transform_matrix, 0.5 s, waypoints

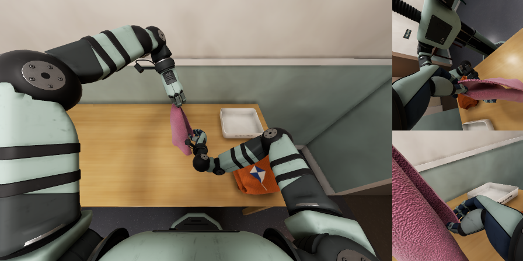R 532 19 195, 67 61 -41, 67 -74 0, 17, tips 13 24 104, 18 55 105, 3 52 105, -11 55 102. L 511 69 414, 13 -21 -97, 94 35 6, 0, tips 17 -35 106, 17 -46 107, 6 -42 106, -10 -38 102. Base. Head 0 52. Camera 131 1 738, 61 0 -79, 0 -100 0
right matrix: 0.303 0.675 0.673 0.532 0.280 -0.738 0.614 0.019 0.911 0.002 -0.413 0.195; gripper: 0.017; thumb: 0.013 0.024 0.104; index: 0.018 0.055 0.105; middle: 0.003 0.052 0.105; ring: -0.011 0.055 0.102
left matrix: -0.323 0.937 0.133 0.511 0.916 0.345 -0.206 0.069 -0.239 0.056 -0.969 0.414; gripper: 0.000; thumb: 0.017 -0.035 0.106; index: 0.017 -0.046 0.107; middle: 0.006 -0.042 0.106; ring: -0.010 -0.038 0.102
base: 0.000 0.000 0.000
head: 0.000 0.908

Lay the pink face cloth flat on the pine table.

right matrix: 0.309 0.672 0.673 0.528 0.274 -0.741 0.613 0.023 0.911 -0.005 -0.413 0.194; gripper: 0.002; thumb: 0.013 0.031 0.104; index: 0.018 0.047 0.105; middle: 0.003 0.042 0.105; ring: -0.011 0.048 0.102
left matrix: -0.327 0.935 0.135 0.510 0.914 0.349 -0.207 0.069 -0.241 0.056 -0.969 0.414; thumb: 0.016 -0.063 0.093; index: 0.016 -0.029 0.100; middle: 0.004 -0.033 0.102
